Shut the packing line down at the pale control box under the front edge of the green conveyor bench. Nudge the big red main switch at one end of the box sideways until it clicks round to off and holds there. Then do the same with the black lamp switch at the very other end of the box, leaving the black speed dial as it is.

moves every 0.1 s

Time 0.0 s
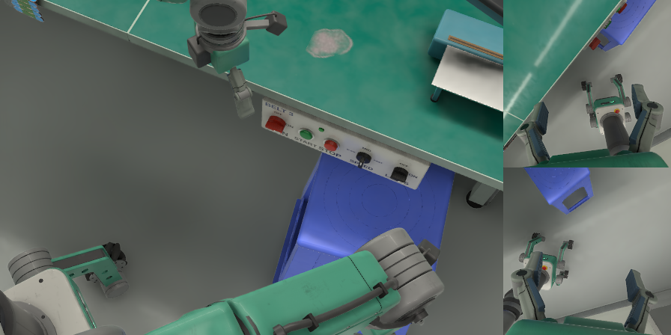C566 R533721294500600500549500413116e469623258 L488736391500600500549500413116e415638389

R499498500500500500460 L499499500
R497500504501499499460
R495504511503496497460
R492509518505493494500
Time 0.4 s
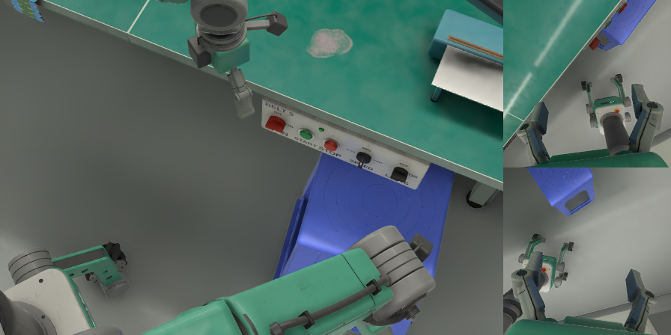C566 R532723297503600503553501415116e469623258 L488736391500600500549500413116e415638389

R490512525507491492500
R488514529509490491500
R487516532511489490500
R487517533512489490460
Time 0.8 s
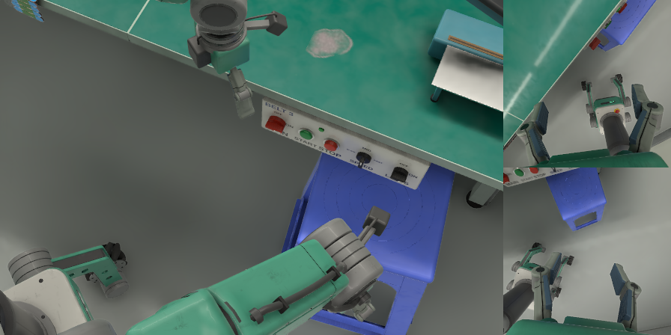C566 R527730310515597518566504425065e468623258 L488736391500600500549500413116e415638389

R486517533512489490460
R486517533513490490460
R486517534513490491460
R486517534513490490474
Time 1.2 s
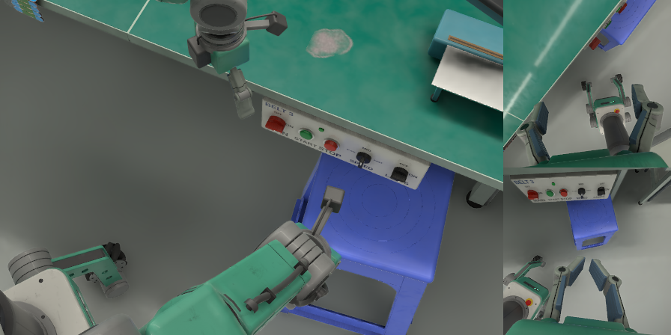C566 R522738325524589539578507437007e472626259 L488736391500600500549500413116e415638389

R486518533514491490500
R486518533514491490500
R486517533514492490500
R486517534514493490500
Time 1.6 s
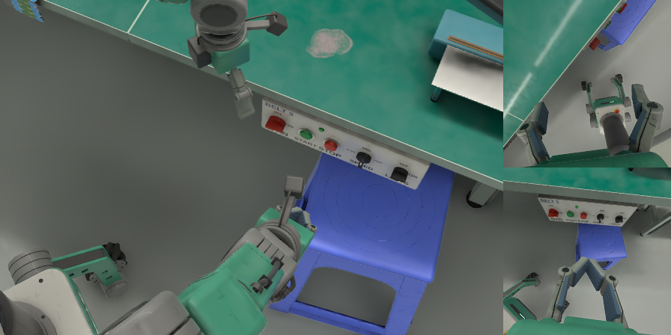C566 R516747339530575559586506449000e479633265 L488736391500600500549500413116e415638389

R486517534515493490500
R486517533515493490500
R487518533515494490500
R487517534515495489500
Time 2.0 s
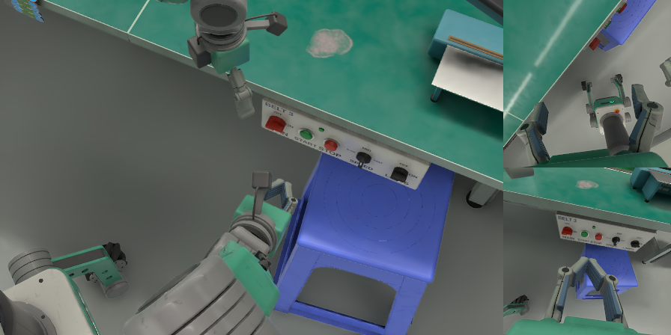C566 R510755354533554577591503459000e488646276 L488736391500600500549500413116e415638389

R487517534515497489500
R487516534515497489500
R488516534515498488500
R488516534515499488500
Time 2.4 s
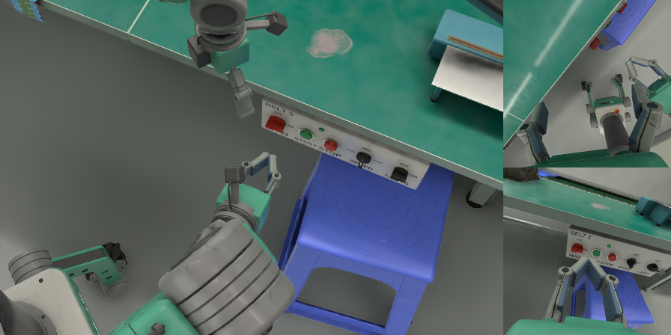C566 R505763369537530588592497462000e492664291 L488736391500600500549500413116e415638389

R489516534515499487500
R491514531513500488500
R492512527511501490500 L499498500
R493509521508501492500
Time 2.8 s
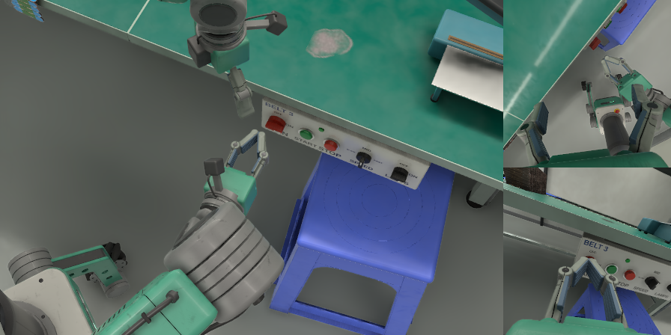C566 R501769382540506591591489460000e491684303 L488736391500600500549500413116e415638389

R495506515506501494500e499527507
R498502509504501496500e504520499
Re506512495
R500499500500500499500
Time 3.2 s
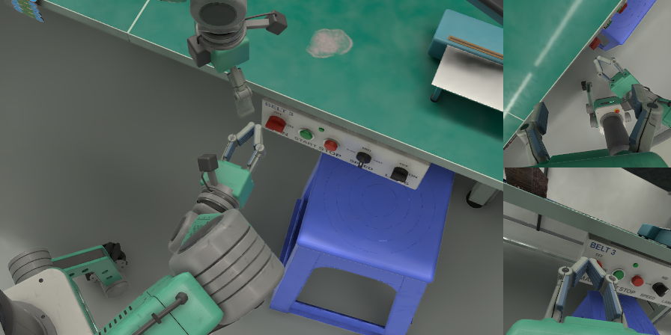C566 R500770386542500591590486459000e491693304 L488736391500600500549500413116e415638389

hold
R499499500
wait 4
R499497499
hold
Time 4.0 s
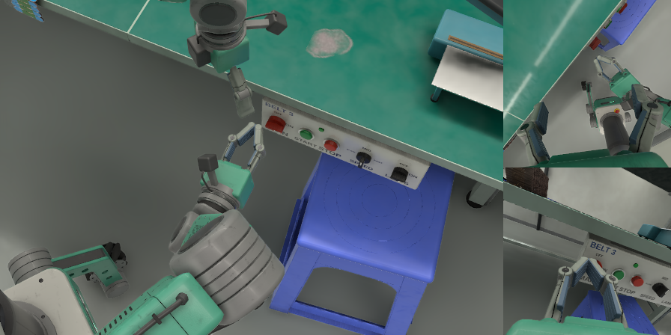C566 R500770386541500591590486459000e491693304 L488736391500600500549500413116e415638389

hold
hold
R501498503
R504498509
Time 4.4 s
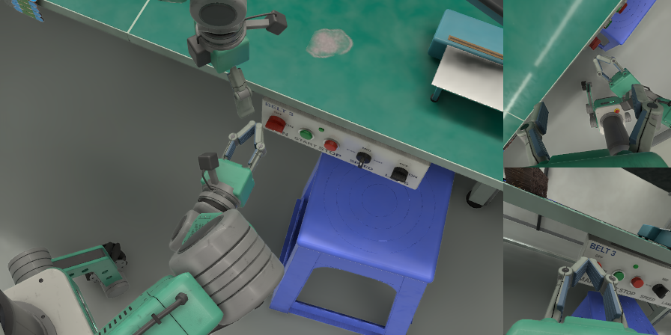C566 R501770387541500591590486459000e491693304 L488736391500600500549500413116e415638389

R506500513
R506501513
R504503508
R501506503
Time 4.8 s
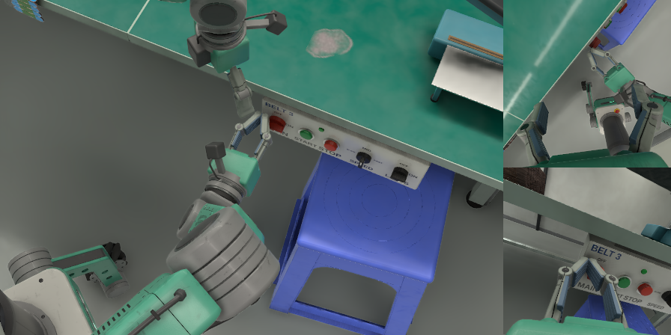C566 R503772392542500591590486459000e490695305 L488736391500600500549500413116e415638389

R500509500
R500510499
R501514499
R503518498
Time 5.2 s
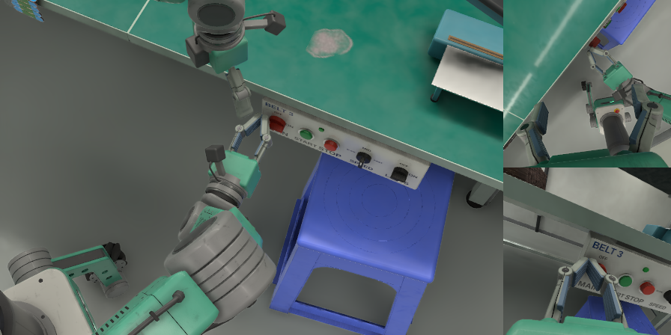C566 R503773392541497591590485459000e490698306 L488735390500600500549500413116e415638389

R505520497498500502500
R509520494
R512517492
R514513490
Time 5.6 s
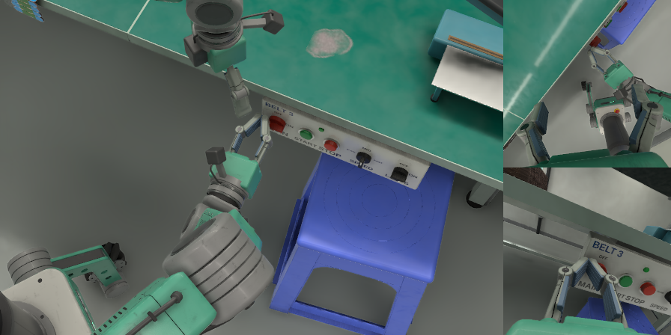C566 R503773392540496592590485460000e490700305 L487735391500600500549500413116e415638389

R515512490
hold
hold
R505505492
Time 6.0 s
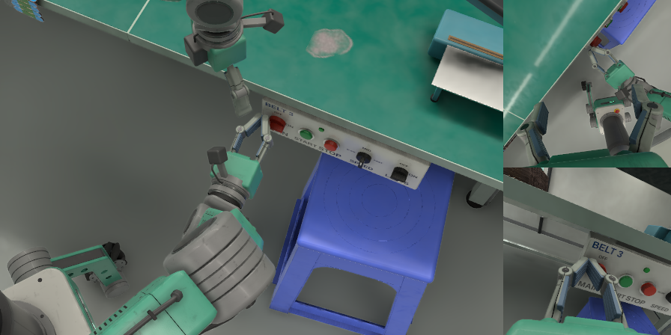C566 R503773392539497592591486461000e491699305 L487736391500600500549500413116e415639389

R497498493497503502520
R494497488498502501500
R494500484499501502500
R498500487504500510500
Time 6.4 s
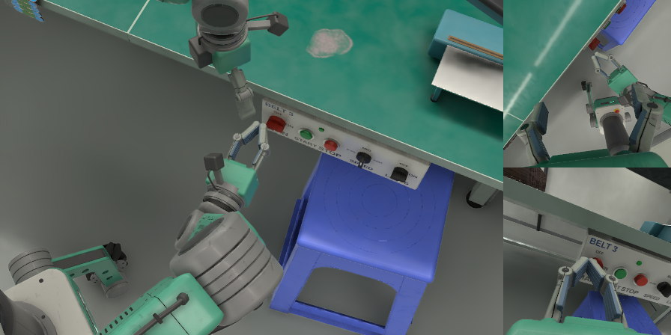C566 R502773387541500591591489459001e491696304 L489736390500600500549500413116e415638388

R500500493509500520500
R502501496514500531500
R504501496519500540500
R505501496521500544500
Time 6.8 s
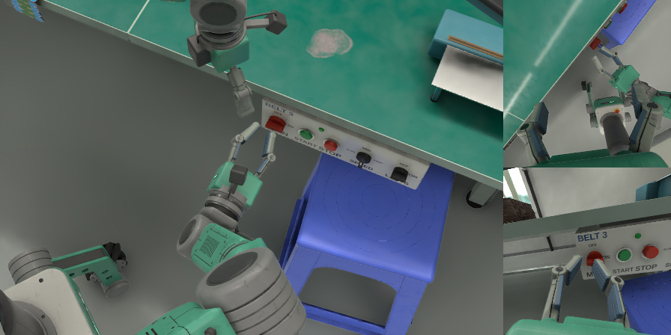C566 R504774386542500591581545463020e498701295 L488736391500600500549500413116e415638389

R505501496521500545500
R505501497521500545500
R504501497521500544500
R503500497518499537500
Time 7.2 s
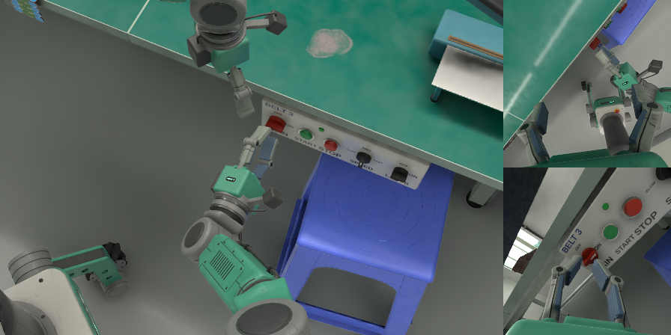C566 R506775384542500591532593485020e505711283 L488736391500600500549500413116e415638389

R502500498513499527500
R501499499507500515500
R500499499503500506500
hold
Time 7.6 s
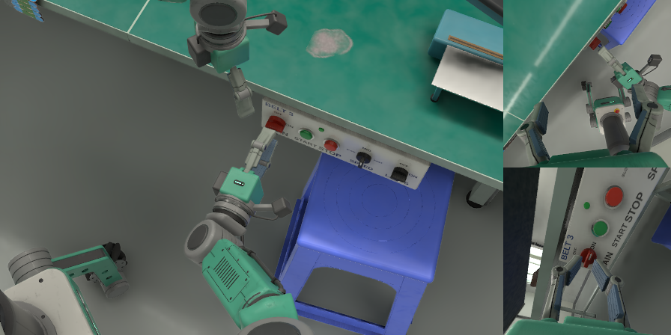C566 R506775384541500591513599494020e506716278 L488736391500600500549500413116e415638389

hold
hold
R501499506500500500494
R504500512
R504500512
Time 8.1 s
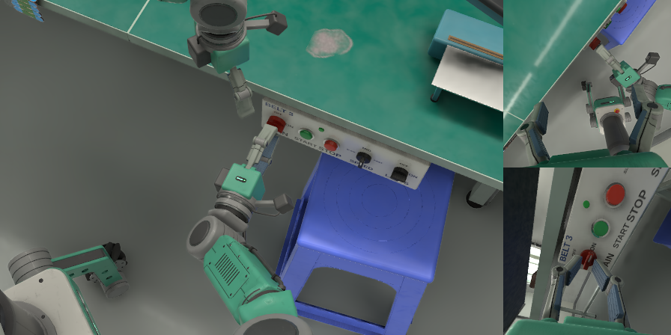C566 R507775387541500591513599494020e505716280 L488736391500600500549500413116e415638389

R503499509499500498500
R501498505495500488500
R500498502489500476500
R500497500484500465500
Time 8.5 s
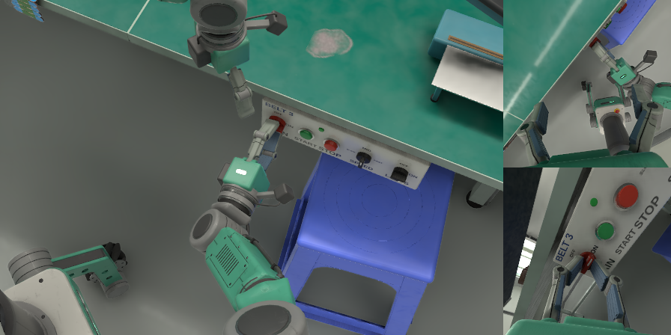C566 R508776389541500591530594486017e504714284 L488736391500600500549500413116e415638389

R500497501480500457500
R500497501478500452500e489480523
R500497501479500453494
R500497501484500464500
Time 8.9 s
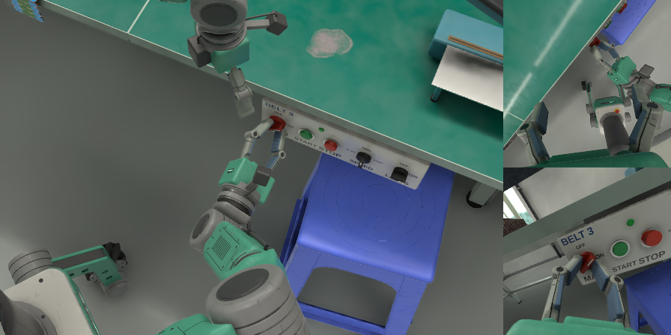C566 R508776389541500591579550464018e499706293 L488736391500600500549500413116e415638389

R500497501489500476500
R500497501492500481500
R500497501492500482500
R500497501492500482500
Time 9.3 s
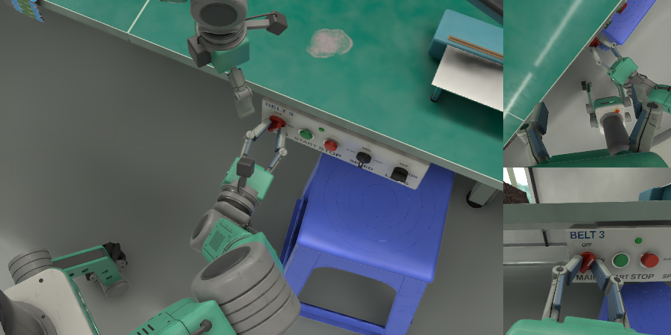C566 R508776389542500591589520459018e496702298 L488736391500600500549500413116e415638389

R500497501491500481500
R500497501488500474500
R500497501485500468500
R500497501487499471500e491497511
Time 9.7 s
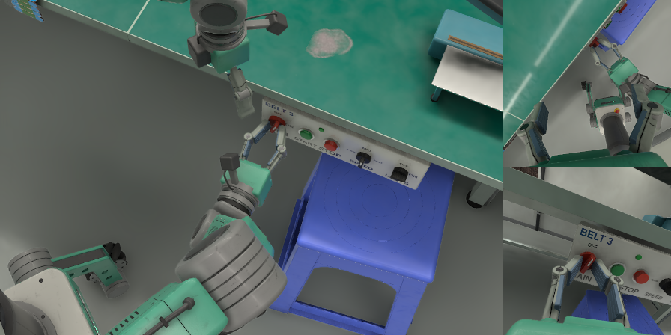C566 R508776389542500591589482459018e491698304 L488736391500600500549500413116e415638389

R500497501490499479500e499500501
R500497501494500487500
R500497501496500492500
R500497501497500494500
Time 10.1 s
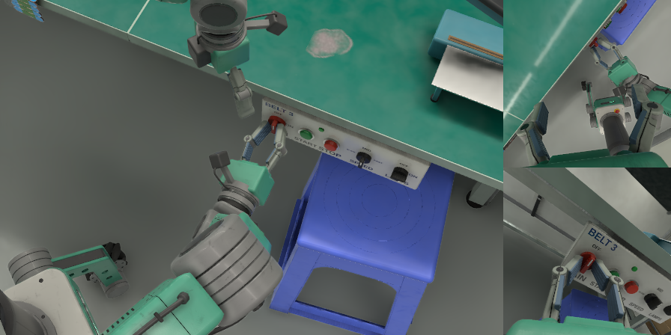C566 R508776389541500591584462462018e491698304 L488736391500600500549500413116e414638389

R500497501497500493500
R500497501497500493500
R500497501497500493504
hold
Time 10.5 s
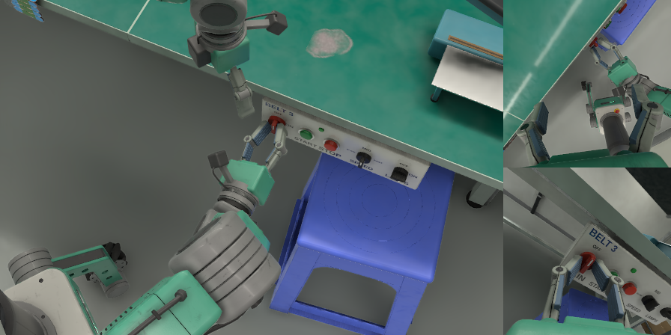C566 R508776389542501591583459462019e490698305 L488736391500600500549500413116e414638389

hold
hold
hold
hold
R500497501502500503510
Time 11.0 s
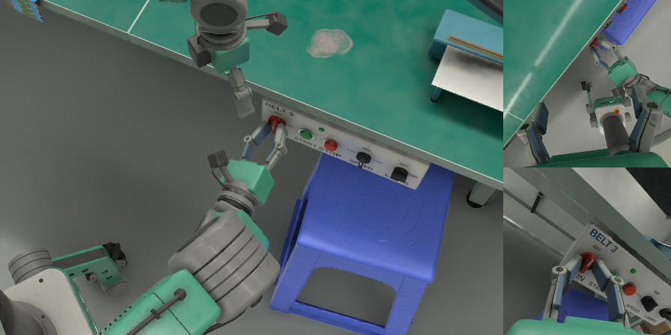C566 R508776389542501591583458462019e490698305 L488736391500600500549500413116e414638389

R500497500506500510500
R498500497507500515500
R496499493507499516500
R494498488508499516500
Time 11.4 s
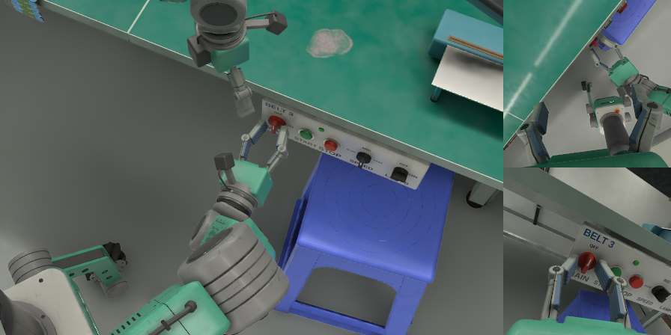C566 R508775388541500591589480460030e494699301 L488736391500600500549500413116e414638389

R494499483508500517490
R502499480508500518500
R514498479509500519500
R527498476512500523500
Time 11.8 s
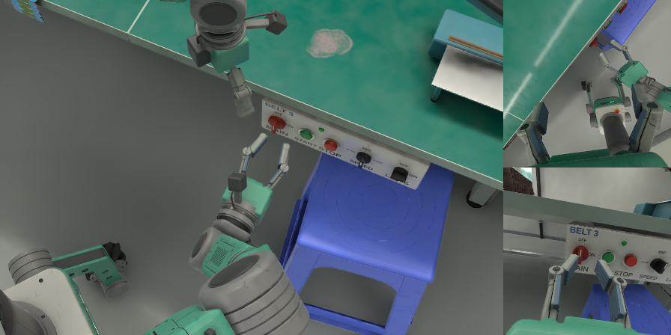C566 R509775380542500591590511459029e500700292 L488736391500600500549500413116e414638389

R536499474514500528500
R541499475514499531500
R542498477514499531500
R542498479514500531500
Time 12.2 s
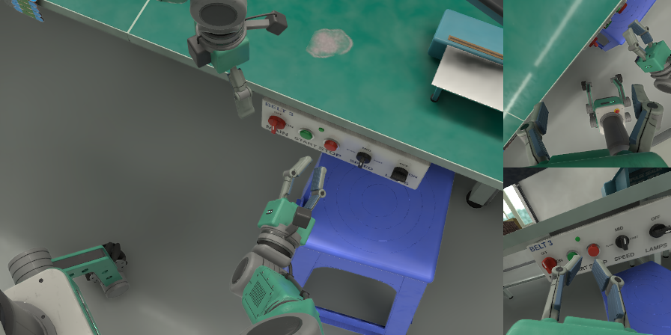C566 R527775369541500591575557466020e509703275 L488736391500600500549500413116e414638389

R543498481515500531500
R544498483515500531500
R542499484514500530500
R537498488512500526500
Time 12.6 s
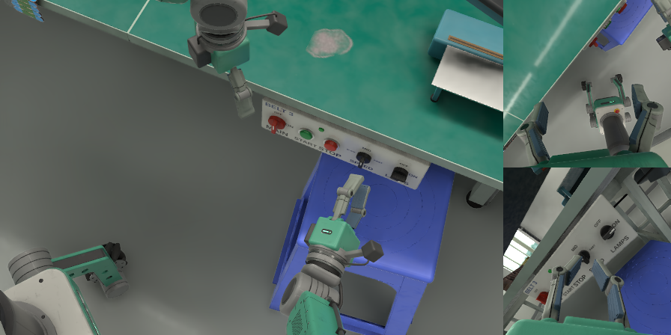C566 R547776362541500591539590482020e512708262 L488736391500600500549500413116e414638389

R530497492510500522500
R521498495507500516500
R514497498505500510500
R507498499503500505500
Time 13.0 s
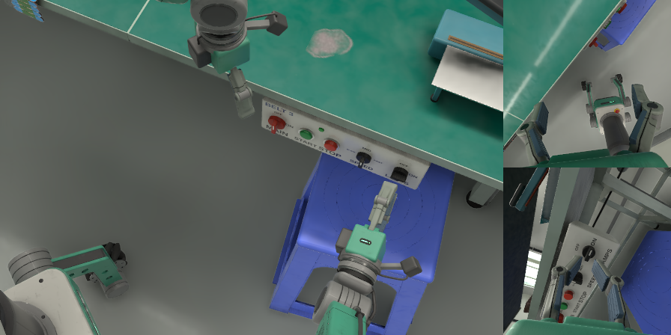C566 R557775359541500591515599493020e512710259 L488736391500600500549500413116e414638389

R502498500501501502500
hold
R498498500500500500500
R498498500
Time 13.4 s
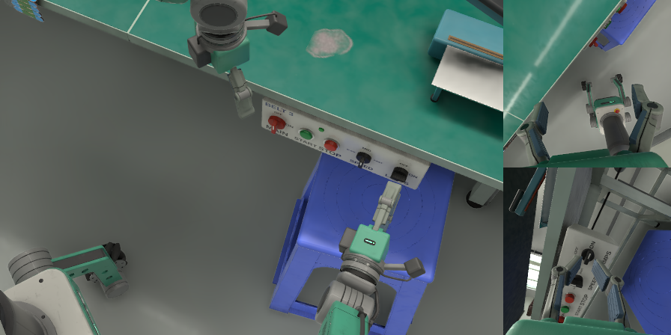C566 R558775359541500591513599494020e512711259 L488736391500600500549500413116e414638389

R499498500
hold
hold
hold
R498498501
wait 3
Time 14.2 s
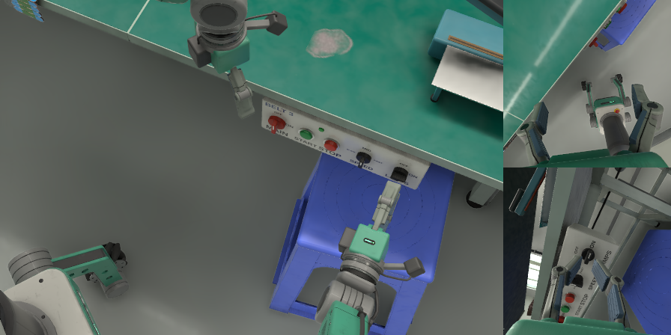C566 R558775359541500591513599494020e512711260 L488736391500600500549500413116e414638389

R502498508500500500494
R506499515
R505499515
R504498510499500498500
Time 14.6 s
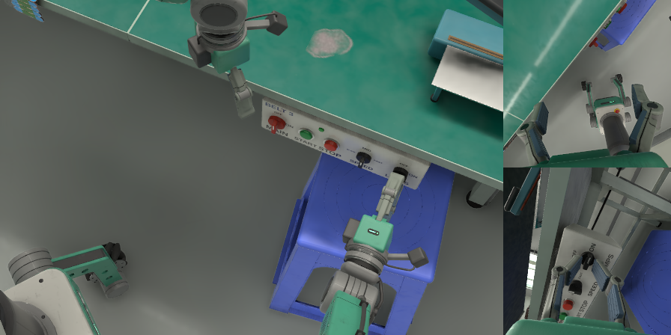C566 R560776364541500591513599494019e511712264 L488736391500600500549500413116e414638389

R501498505494500488500
R499498502489500476500
R499498500484500465500
R499497501480500457500e497496510
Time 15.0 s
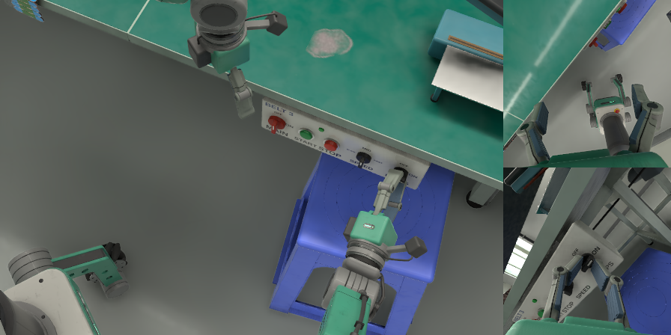C566 R560776365541500591544588481017e511711267 L488736391500600500549500413116e414638389

R500497501478501454500
R499497501478500453496
R499497501478500452500
R499497501479500453500
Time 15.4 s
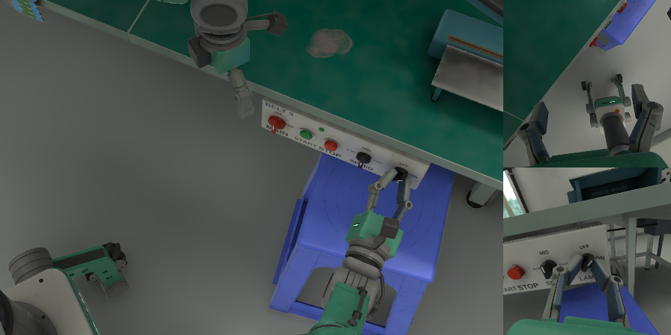C566 R561776365542500591587530460017e509708272 L488736391500600500549500413116e415638389

R499497501480500457500
R499497501483500463500
R499496501487500472500
R499496501491500479500
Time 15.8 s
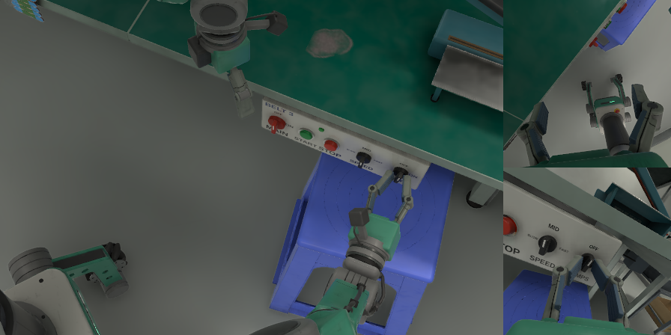C566 R561776365542500591587472460017e508706277 L488736391500600500549500413116e415638389

R499496501493499485500
R498497501495500489500
R498496501497500492504
hold
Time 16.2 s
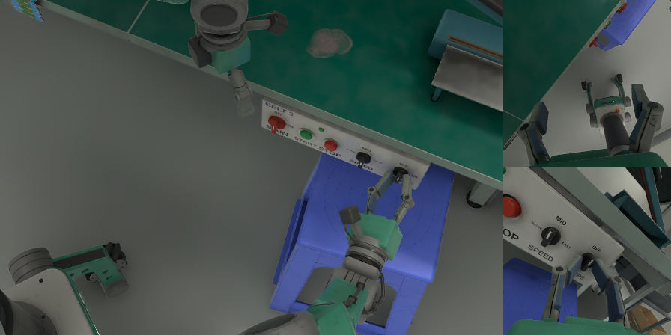C566 R561776365542501591582456463019e507705279 L489736391500600500549500413116e415638389

R498496501499499497504
hold
R498496501500500498500
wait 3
R498496501503500505511
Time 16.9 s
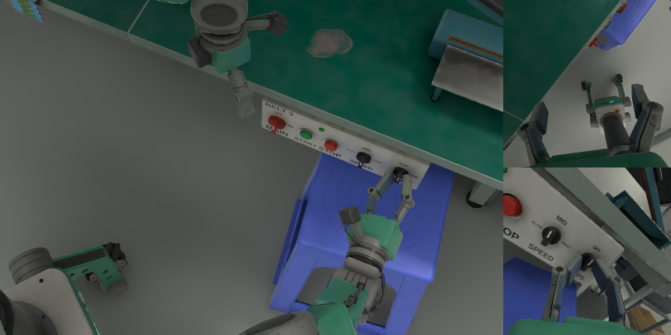C566 R561776365541501591582456463019e507705279 L489736391500600500549500413116e415638389

R498496501507500513500
R497499497508500517500
R496500493508500517500
R494499488508500517500e505501484
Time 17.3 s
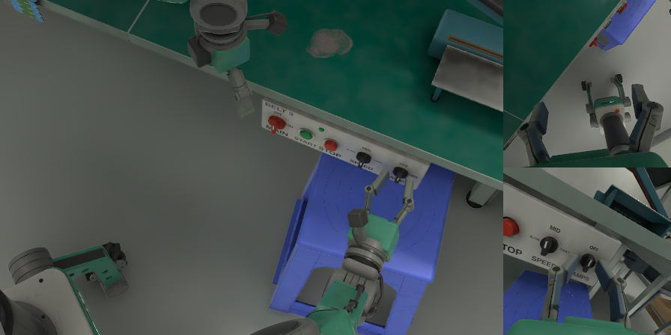C566 R560776364542500591589480459030e508705276 L488736391500600500549500413116e415638389

R491498483507500516540
R488498476504500509540
R485498471502499503540
R486498471501499500540
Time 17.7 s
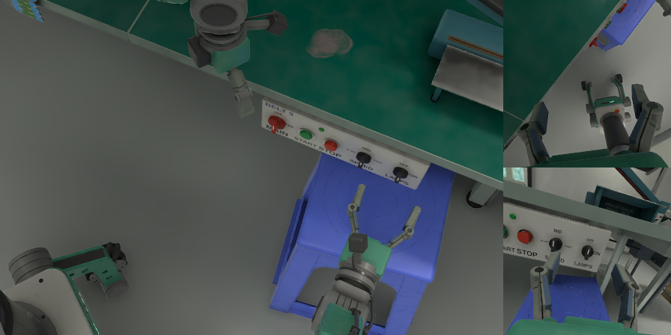C566 R555776354542500591591497458083e511702267 L488736391500600500549500413116e415638389

R488498476500500499533
R491498484
R495498491
R497498496
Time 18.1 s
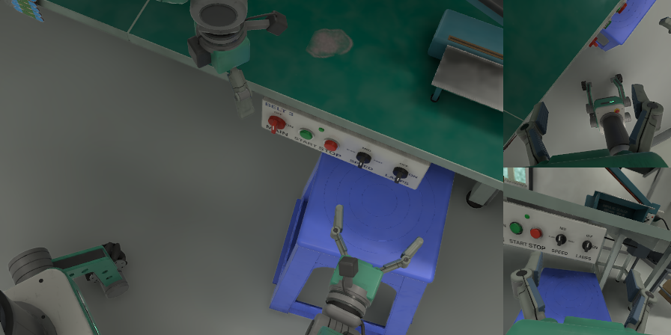C566 R552776346542500591591497458116e512699262 L488736391500600500549500413116e415638389

hold
hold
hold
hold
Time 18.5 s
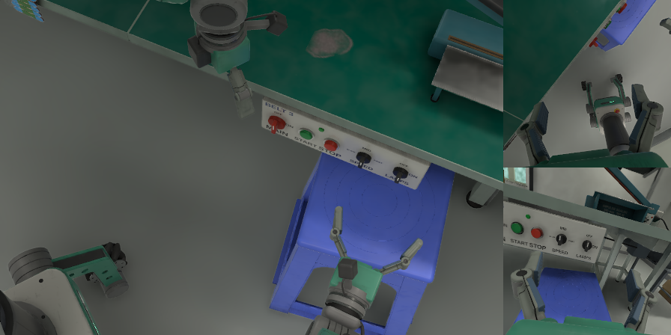C566 R552776346542500591591496458116e512699262 L488736391500600500549500413116e415638389

hold
hold
hold
hold
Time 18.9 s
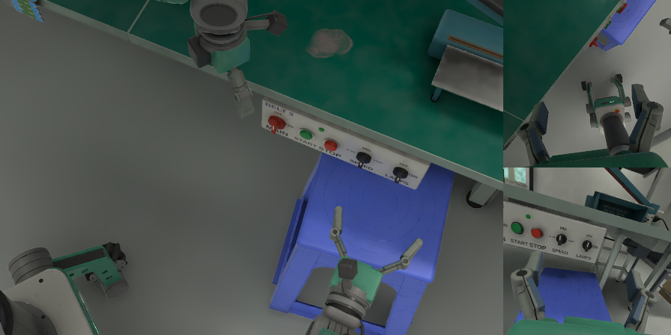C566 R552776346542500591591496458116e512699262 L488736391500600500549500413116e415638389

done
